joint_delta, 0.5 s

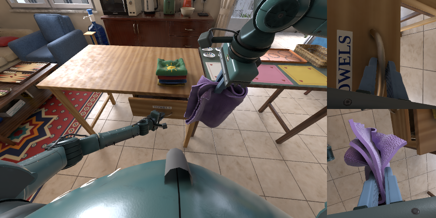R joints 111 44 -89 119 96 -89 -16, 417 -133 1043, 27 5 -96, 96 2 27, 11. L joints 38 23 -74 70 -21 -21 -12, 590 56 668, 79 -39 -47, -43 20 -88, 16. Torso joints 345. Base. Head 5 48. Camera 109 7 1271, 66 6 -74, 9 -100 0

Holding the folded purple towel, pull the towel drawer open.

R501501501502500500503495 L490521491543501479492484 B500500500 E500500
